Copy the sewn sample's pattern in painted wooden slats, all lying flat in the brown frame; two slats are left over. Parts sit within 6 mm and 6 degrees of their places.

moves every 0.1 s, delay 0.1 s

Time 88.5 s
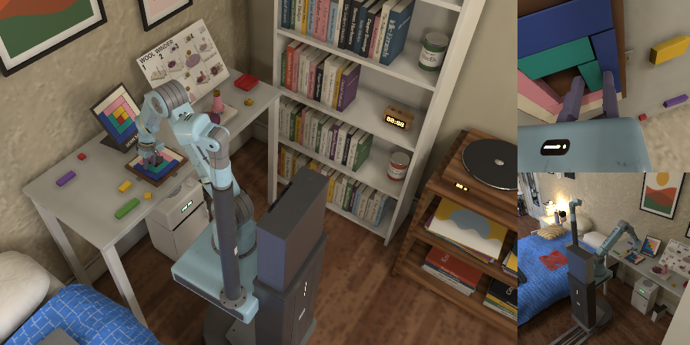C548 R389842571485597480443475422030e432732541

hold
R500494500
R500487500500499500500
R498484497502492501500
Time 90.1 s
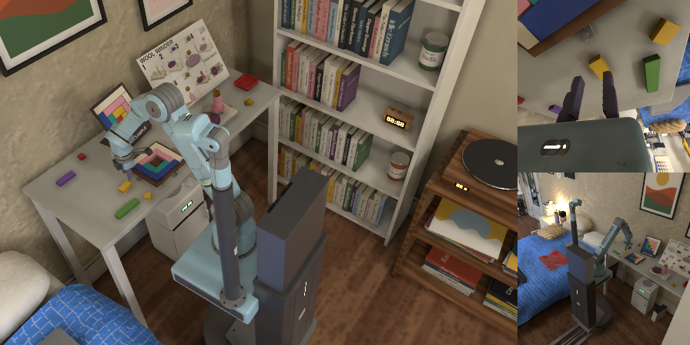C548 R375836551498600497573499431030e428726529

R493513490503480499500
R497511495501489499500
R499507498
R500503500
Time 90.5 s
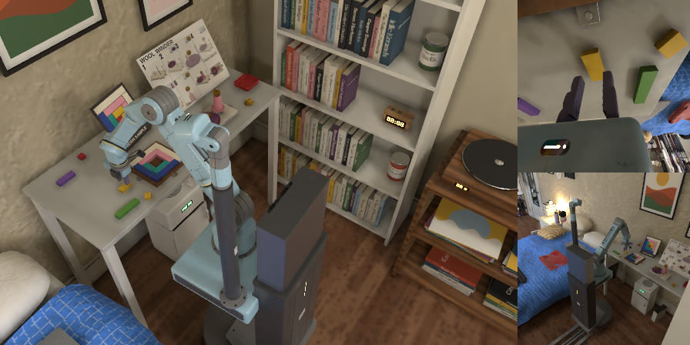C548 R373840548500600500584499446030e425729529

hold
hold
hold
hold
R501505500501500501503
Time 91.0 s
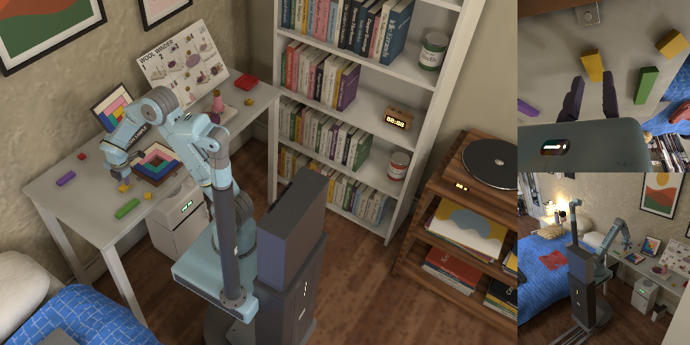C548 R374840548500600500584499446030e425729529

R501510500
R501512499
R500512500
R499510501
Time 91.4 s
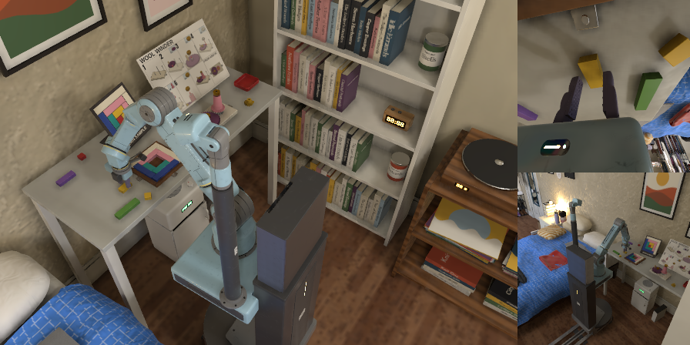C548 R374845548500600501584501446033e423731530

R499506501
hold
R500501500
hold
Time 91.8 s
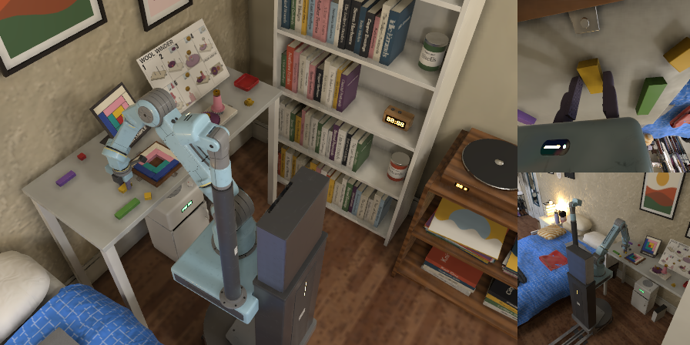C548 R374847548500600501584501446033e422732531

hold
R500499500500500500468
hold
hold
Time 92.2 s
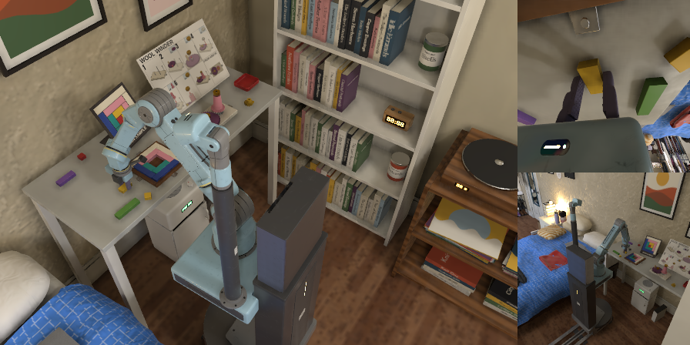C548 R374847548500600501584501446026e422732531

hold
hold
hold
R500499500
R500493500
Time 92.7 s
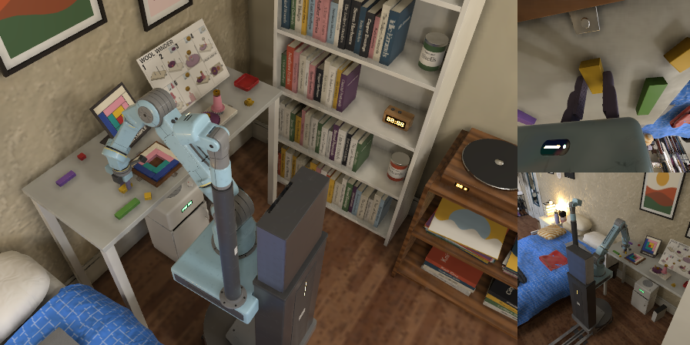C548 R374847548500600501584501446024e422732531

R501485502
R509475512502501499500
R519470524503501498500
R529478536503502497500
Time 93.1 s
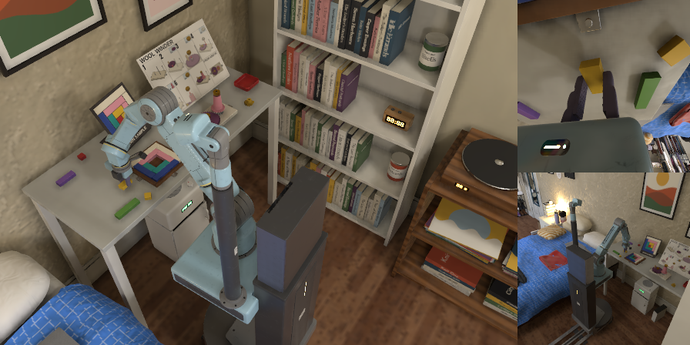C548 R375841550500600502584501446024e426729529

R533492542504503496500
R535499546505503496500
R535501543505503496500
R530505538504502497500
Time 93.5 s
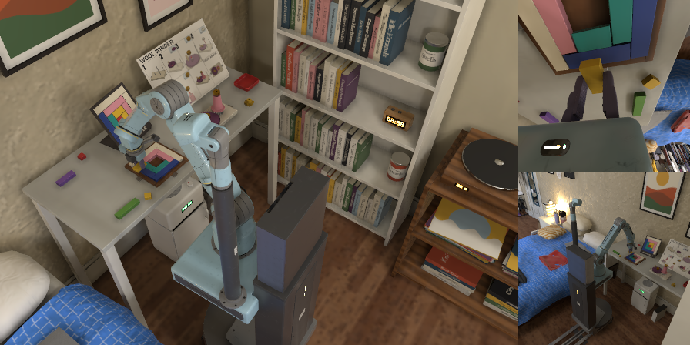C548 R389835568505600508582500442024e434725533

R523508530503501497500e501505509
R513508517502501498500
R504506505
hold
